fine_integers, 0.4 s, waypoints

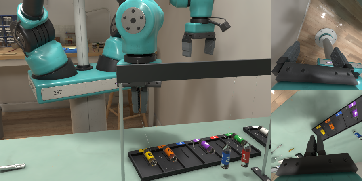R 647 -71 120, 4 0 -100, 58 81 2, 6. L 420 299 182, 0 0 -100, 0 -100 0, 94. Camera 1114 -333 329, -84 45 -31, 48 88 -1
64743,-7077,12045,9536,29573,137,621,42008,29861,18187,31415,-1,-3,9400

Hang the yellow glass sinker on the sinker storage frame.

66233,-4844,15972,15670,24778,1154,710,42010,29853,18190,31415,-2,0,9400
